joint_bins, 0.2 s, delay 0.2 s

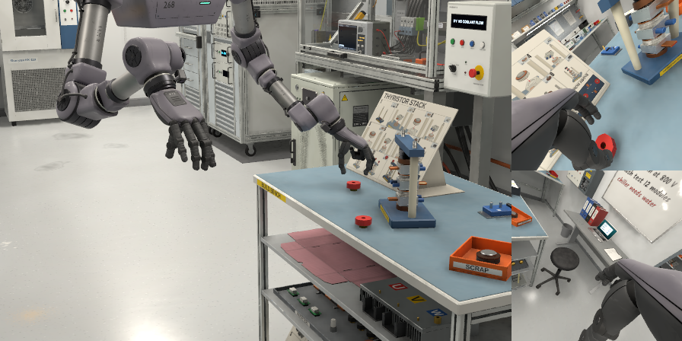R joints 7 24 114 21 -83 10, 502 -367 313, 0 0 -100, 100 0 0, 96, tips 15 -12 123, 26 105 124, 5 106 125, -16 106 122, -40 102 103. L joints -37 32 91 -14 -33 75, 242 518 71, 0 0 -100, -77 -64 0, 53, tips 15 -13 124, 24 -81 125, 5 -81 126, -11 -40 66, -27 -38 59. Torso joints 711. Base. Camera 1614 -1287 657, -69 68 -25, 71 71 -1

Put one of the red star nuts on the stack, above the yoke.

128 128 128 128 128 128 255 128 128 128 128 128 128 128 128 128 128 128 128 128 128 128 128 128 127 128 129 128 141 128 128 128 128 128 128 128 128 128 128 128 128 128 128 128 128 128 128 128
